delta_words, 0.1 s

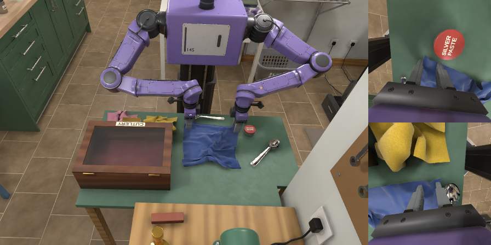R 58 913 840, 0 100 0, 0 0 100, 32. L 286 913 826, 0 100 0, 0 0 -100, 34. Base. Camera 931, 3 73 68, 100 -4 0

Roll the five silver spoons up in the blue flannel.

R down 2 L down 2 B500500500
